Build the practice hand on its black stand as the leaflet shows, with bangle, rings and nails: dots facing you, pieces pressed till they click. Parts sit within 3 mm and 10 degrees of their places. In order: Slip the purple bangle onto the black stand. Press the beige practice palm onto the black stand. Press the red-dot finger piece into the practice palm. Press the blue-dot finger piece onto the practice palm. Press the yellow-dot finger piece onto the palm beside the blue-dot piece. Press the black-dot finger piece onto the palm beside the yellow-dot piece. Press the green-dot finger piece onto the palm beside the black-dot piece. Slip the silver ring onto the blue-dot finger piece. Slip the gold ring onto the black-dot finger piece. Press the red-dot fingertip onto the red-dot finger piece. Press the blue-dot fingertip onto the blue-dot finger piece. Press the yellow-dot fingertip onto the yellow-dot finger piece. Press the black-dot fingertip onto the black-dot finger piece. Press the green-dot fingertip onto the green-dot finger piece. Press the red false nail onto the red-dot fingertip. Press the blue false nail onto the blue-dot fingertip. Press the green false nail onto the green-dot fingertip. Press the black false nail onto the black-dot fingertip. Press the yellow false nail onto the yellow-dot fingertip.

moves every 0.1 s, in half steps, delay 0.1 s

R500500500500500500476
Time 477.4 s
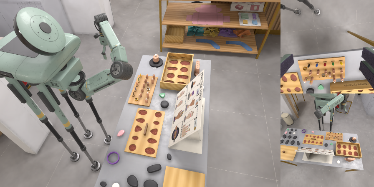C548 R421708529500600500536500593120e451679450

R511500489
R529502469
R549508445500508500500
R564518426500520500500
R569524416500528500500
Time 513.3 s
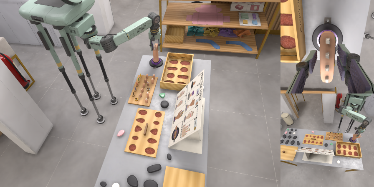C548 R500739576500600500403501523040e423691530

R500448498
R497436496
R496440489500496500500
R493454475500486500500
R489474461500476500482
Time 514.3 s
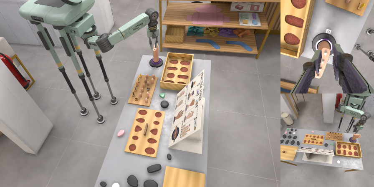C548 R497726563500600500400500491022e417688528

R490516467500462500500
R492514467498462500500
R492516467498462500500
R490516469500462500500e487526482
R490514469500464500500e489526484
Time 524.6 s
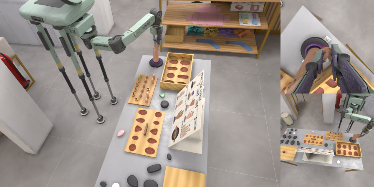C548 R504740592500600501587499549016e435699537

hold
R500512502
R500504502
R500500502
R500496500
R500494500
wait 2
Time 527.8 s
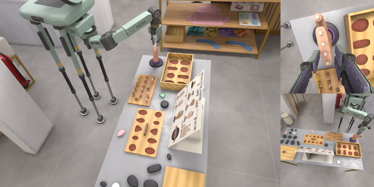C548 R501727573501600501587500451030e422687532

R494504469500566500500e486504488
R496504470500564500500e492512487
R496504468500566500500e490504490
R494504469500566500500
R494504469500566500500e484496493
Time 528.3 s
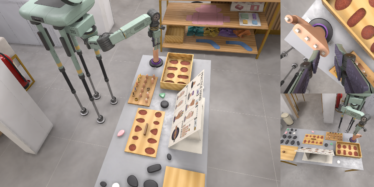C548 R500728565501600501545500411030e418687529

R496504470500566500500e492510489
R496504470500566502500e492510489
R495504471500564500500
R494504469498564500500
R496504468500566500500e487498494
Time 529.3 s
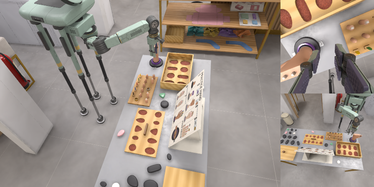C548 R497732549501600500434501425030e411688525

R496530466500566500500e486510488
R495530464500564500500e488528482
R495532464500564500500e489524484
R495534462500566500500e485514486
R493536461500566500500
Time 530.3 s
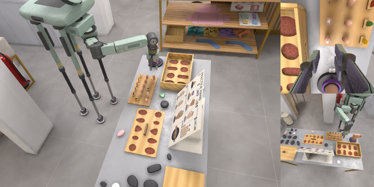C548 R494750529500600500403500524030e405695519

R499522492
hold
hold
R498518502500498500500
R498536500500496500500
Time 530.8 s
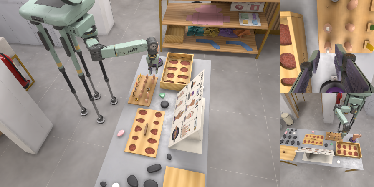C548 R494756527500600500404500527030e404697517

R498546500500496500500
R500540500
R500524500
hold
hold
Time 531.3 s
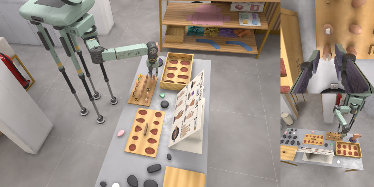C548 R494765527500600500403500525030e404701516

R500500500500500500470
hold
hold
hold
hold
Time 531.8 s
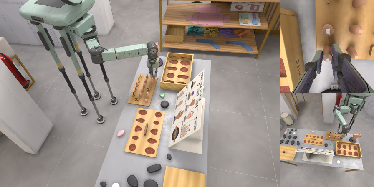C548 R494765527500600500403500525017e404701516

hold
hold
hold
hold
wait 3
R500476502
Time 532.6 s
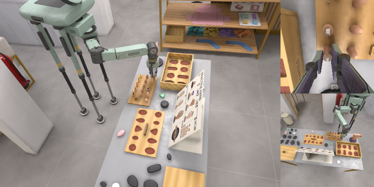C548 R494765527500600500403500525016e404701516

R501452504
R507434517
R512428534
R520422553
R522418565
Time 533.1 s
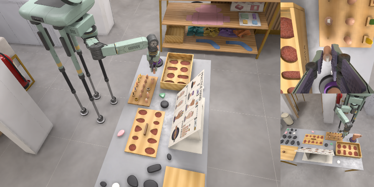C548 R495753530500600500403500525016e405695519

R524418573e538478530
R522418575e542490527
R519422578e540484531
R517428580
R512438589
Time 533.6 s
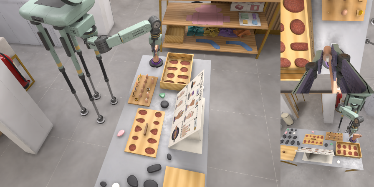C548 R500732549500600500403500525016e414688526

R510452596
R507462602
R503468603e540500531
R498482588e537512522
R495500570
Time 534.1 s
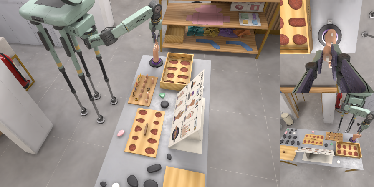C548 R503718576500600500403500525016e424682537

R496518543
R497528525
R500524510
hold
hold
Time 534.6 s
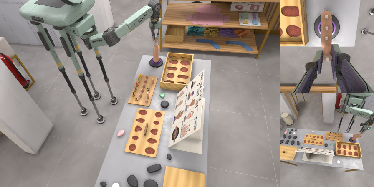C548 R502723585500600500403500525016e427684539

hold
R502500500
hold
R502504500
R502508500
R500512500
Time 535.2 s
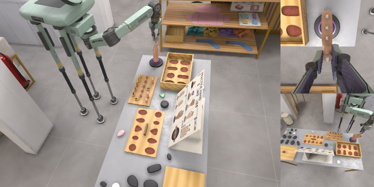C548 R502723585500600500403500525016e428684539

R500514500
R500516500
R500518500
R500520500
R500522500
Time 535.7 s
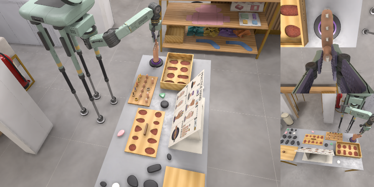C548 R502726585501600500403501525016e428686538

hold
hold
R500512500
R500504500
R500500500
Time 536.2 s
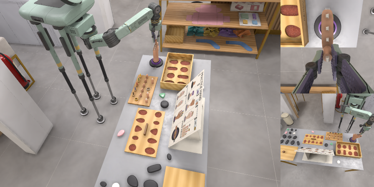C548 R502726585501600500403501525016e428686538

R500496500
hold
hold
R500500500
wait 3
R500500500500500500510
R500500500500500500508
hold
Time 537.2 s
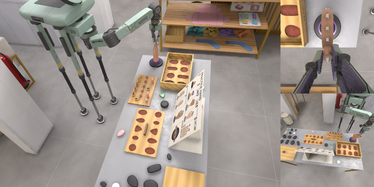C548 R502726585501600500403500525016e428686538

hold
R500492500
R498470500
R498448498
R498438490
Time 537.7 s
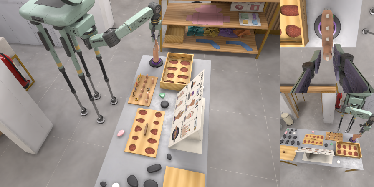C548 R502724585500600500403500525024e428685538

R496448476500500500506
R492470457
R486496435498498500500
R484518415500496500500
R482532402500494500500
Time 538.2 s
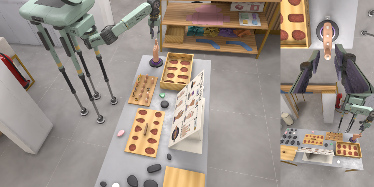C548 R501714576501600500403501525030e424681538

R481536396500494500500
R479536396500494500500e457532453
R478538394500494500500e459534457
R478536394498494500500e461532463
R479536396498494500500
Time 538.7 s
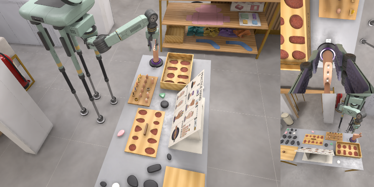C548 R495723550501600501402501519030e412688525

R478536392500494500500
R480536394500494500500
R480536394498494500500
R479538396498492500500
R479536396500492500500
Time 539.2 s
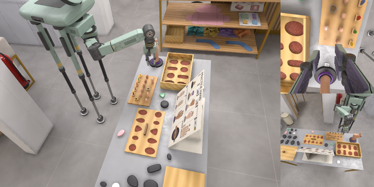C548 R490732522501600500401501514030e403696518

R478536392500494500500
R480536394498496500500
R480536394498496500500
R482540402498496500500
R485546417
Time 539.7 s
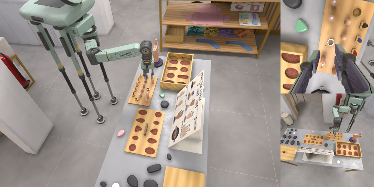C548 R484742495500600501400500508030e399702514

R489550439498498498500
R493550463
R497540484
hold
hold
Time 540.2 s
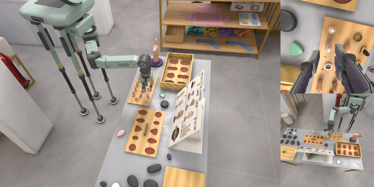C548 R482754481501600500400501506030e398708512

R500500500500500500500
hold
hold
R498516500500498500500
R496534501500496500500
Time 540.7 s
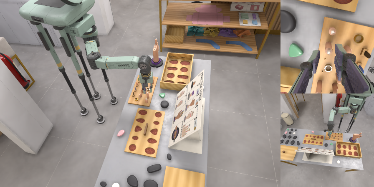C548 R482755480501600500400501506030e398709512

R496542501
R498538500
R500522502
hold
hold
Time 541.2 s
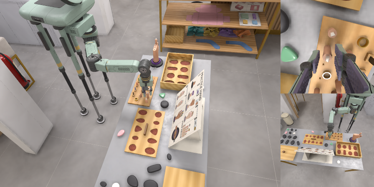C548 R481763481501600500400501505030e396713511

R500500500500500500470
hold
hold
hold
hold
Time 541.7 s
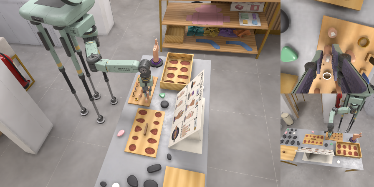C548 R481763481501600500400501505018e396713511

hold
hold
hold
hold
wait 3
R500478500
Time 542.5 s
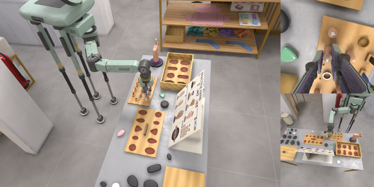C548 R481763481501600500400501505016e396713511

R500454502
R503436516
R507434535
R511442559
R515450579
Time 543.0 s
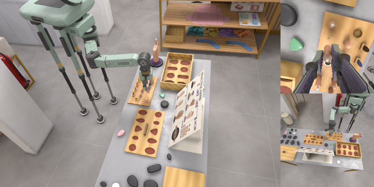C548 R482750485501600500400501505016e397707512

R517452592e505480507
R518452596
R520454598
R518454596
R518452598
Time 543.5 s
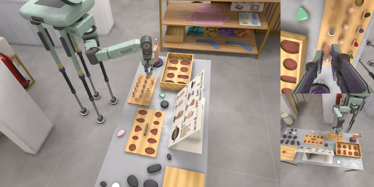C548 R486738509501600500400501505016e398700515

R520452598
R520452598
R520454598
R518454598
R518452598
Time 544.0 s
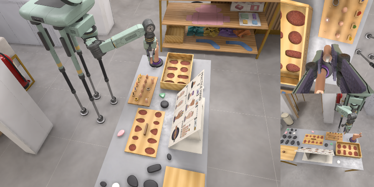C548 R491727532501600500400501505016e405692520

R518452596
R520452596
R520452598
R519454594500498500500e546476542
R517458592
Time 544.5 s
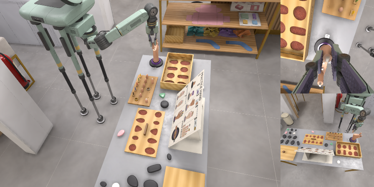C548 R496713560500600500400500505016e415684530

R515466583
R512490567
R509514551
R508540531
R505554515
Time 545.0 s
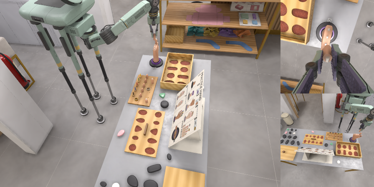C548 R500710578500600499400500504016e424680539

R501554504
R500544500
R500524500
R500510500
hold
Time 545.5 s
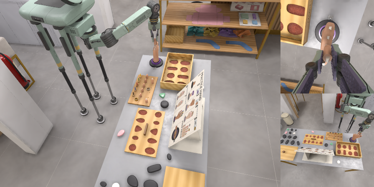C548 R500721579500600500400500504016e424684536

hold
R504502497
R506502497502502498500
R506504499
R502506500
R500512500
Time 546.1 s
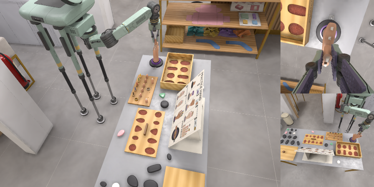C548 R501721579501600501400501505016e424685535

R500514500
R500518500
R500520500
R500522500
R500520500
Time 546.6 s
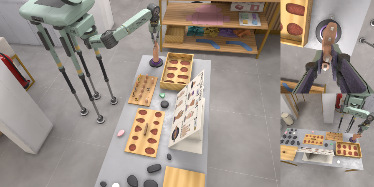C548 R501725579502600500400501505016e424686534

R500522498
R500520498
R500514498
R500506498
R500500498
R500496498
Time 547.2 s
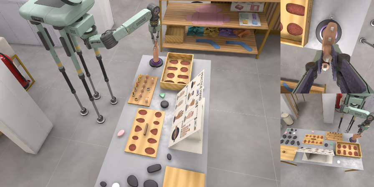C548 R501725579502600500400502505016e424686534

hold
hold
R500500500
hold
hold
hold
R500500498500500500510
R500500500500500500508
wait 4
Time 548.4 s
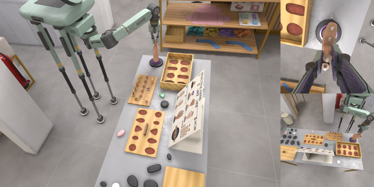C548 R501725579502600500400502505017e424686535

hold
hold
R500492500
R500470498
R499450496
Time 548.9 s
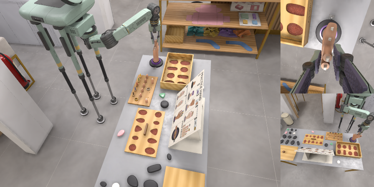C548 R501724579501600500400501505024e424686535

R498440490
R496448478500500500506
R493468461
R491496443
R489526429
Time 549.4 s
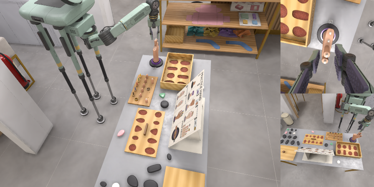C548 R500712573502600501400502504030e422681537

R487550419
R486562411498502502500
R487564409
R485564407
R485564407e464544460
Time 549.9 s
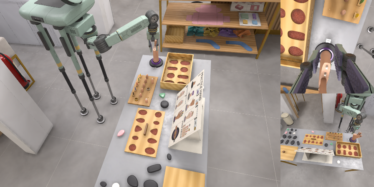C548 R497725551501600500400501505030e414688526

R484564405
R487566407500502500500
R485564407
R486564411
R487564417
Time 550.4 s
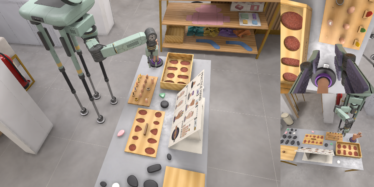C548 R493742527501600501400500506030e405698518

R490562435
R493554461
R499542482
hold
R500506500
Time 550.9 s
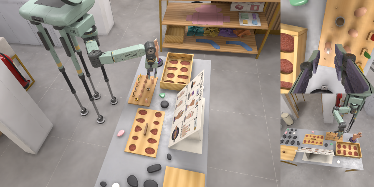C548 R491756515501600500400500506030e401706514

hold
hold
R498516500
R496534503500498500500
R496542503
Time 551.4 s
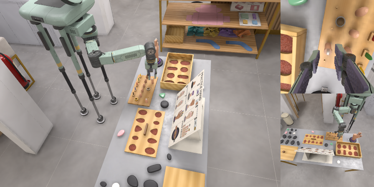C548 R491757515501600500400501506030e401707513

R498536500
R500522500
hold
hold
R500498500500500500470
hold
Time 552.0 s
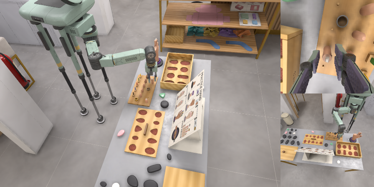C548 R490764515501600500400501505030e400710512

hold
hold
hold
hold
hold
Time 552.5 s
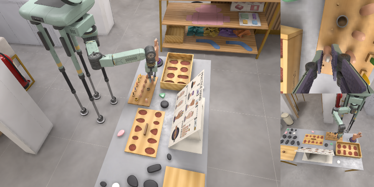C548 R490764515501600500400501505016e400710512

hold
hold
hold
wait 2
R500478502
R501454504
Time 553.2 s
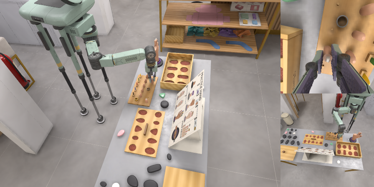C548 R490764515501600500400501505016e400710512

R502436520
R505430538
R509426559
R512422573
R513422581500498502500e531464525
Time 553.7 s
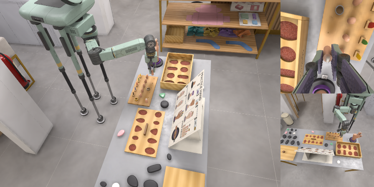C548 R491748522501600500400501506016e402702515

R513422581
R513422583
R513422581500498500500
R511422581
R513424579
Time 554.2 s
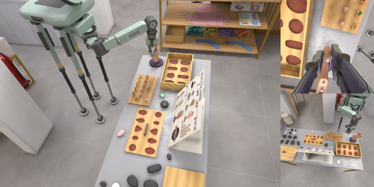C548 R495726546500600500400500504016e410691523

R513422581
R513426579
R511440571
R509462561500498500500
R508494553
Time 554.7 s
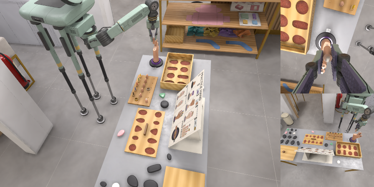C548 R498708565500600500400500504016e419680534

R506524544
R505550526
R501562508
R500558500e500530478
R500548500
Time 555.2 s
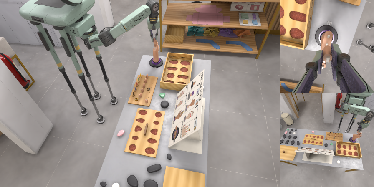C548 R499716573500600499400500503016e422682535

R500528502
R500510500
hold
hold
R504498497500502500500
R506500497
